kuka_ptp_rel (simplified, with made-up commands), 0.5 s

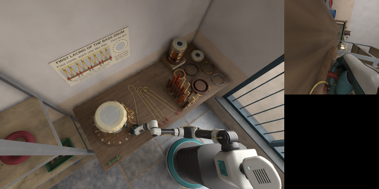R joints 29 14 79 28 -36 -83, 685 -352 29, 70 -48 -53, 58 81 3, 6, tips 14 31 106, 18 60 109, 6 45 63, -10 43 56, -22 42 51. Torso joints 248. Base. Camera 648 -116 1405, -5 -38 -92, -100 7 3

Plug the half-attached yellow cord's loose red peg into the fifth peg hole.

PTP_REL {A1 -3.67, A2 -0.27, A3 9.86, A4 -4.62, A5 -4.68, A6 5.43}
GRIP(12.5)
SET_thumb({thumb_x 3.4, thumb_y -1.2, thumb_z 0.2})
SET_index({index_x 0.0, index_y 4.6, index_z -1.2})
SET_middle({middle_x 0.1, middle_y -1.2, middle_z 10.7})
SET_ring({ring_x 0.2, ring_y -2.1, ring_z 6.1})
SET_little({little_x 0.7, little_y -3.1, little_z 5.7})
